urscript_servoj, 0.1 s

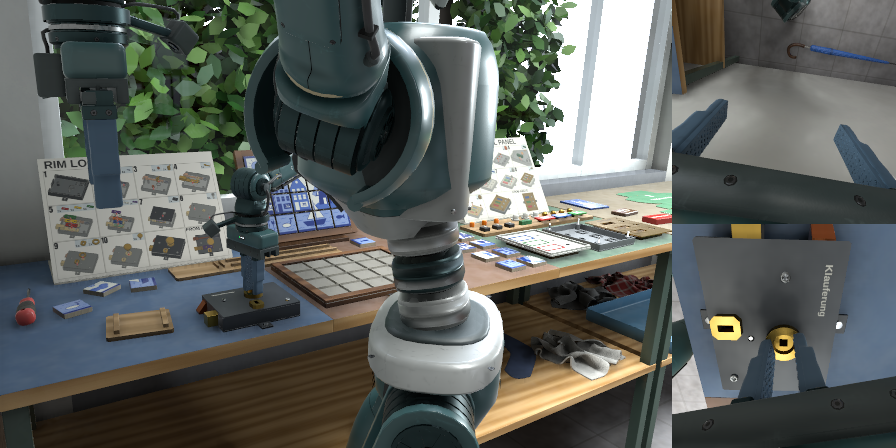R joints 64 61 -95 123 -116 74 5, 331 -238 51, 0 0 -100, 87 -49 0, 21. L joints 18 128 4 137 133 -79 78, 250 300 359, -1 -1 -100, -64 76 0, 110. Torso joints 447. Base. Camera -84 737 452, 24 -94 -25, -97 -25 2
servoj([1.1210, 1.0696, -1.6569, 2.1419, -2.0248, 1.2994, 0.0923]) # right
rq_move(207) # right
servoj([0.3072, 2.2375, 0.0649, 2.3944, 2.3169, -1.3783, 1.3609]) # left
rq_move(0) # left
set_torso([0.447])
set_base([0.000, 0.000, 0.0000])

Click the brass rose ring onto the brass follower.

servoj([1.1063, 1.0596, -1.6681, 2.1267, -2.0458, 1.2842, 0.0967]) # right
servoj([0.2961, 2.2422, 0.0775, 2.3849, 2.3238, -1.3816, 1.3586]) # left
set_torso([0.445])
set_base([0.000, 0.000, 0.0003])
